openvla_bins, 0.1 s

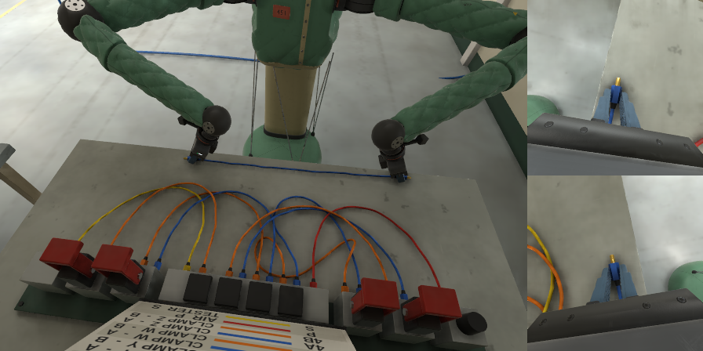R -243 -62 969, -51 47 73, 11 -80 59, 17. L 452 1 932, 49 55 67, -10 80 -59, 17. Base. Camera 764, 1 -59 -81

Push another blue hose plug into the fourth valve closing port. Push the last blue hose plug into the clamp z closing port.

128 127 127 128 128 128 0 128 127 127 128 128 128 0 128 128 128
